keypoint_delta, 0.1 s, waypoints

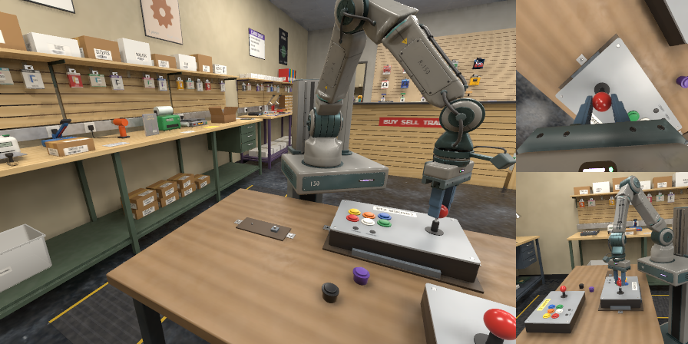R 434 270 503, 1 100 0, -89 1 -45, 33. Base. Camera 391, -1 31 95, 100 2 0

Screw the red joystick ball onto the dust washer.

R501508500493499497503499503 B500500501
